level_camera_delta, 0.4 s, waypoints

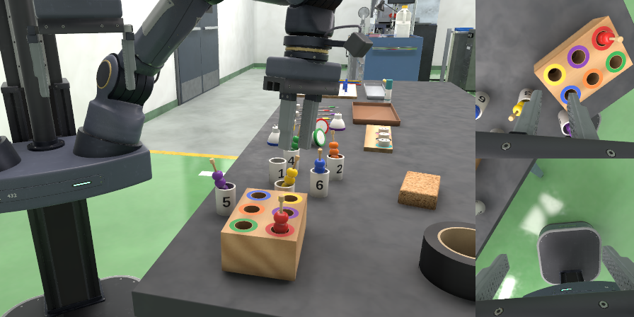R -223 87 590, 0 100 0, -90 0 -44, 110. L 85 174 575, -10 99 -11, -82 -15 -55, 30. Camera 324, 0 33 94, 100 1 0

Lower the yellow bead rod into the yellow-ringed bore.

R500500500500500500500 L523516572504501520500
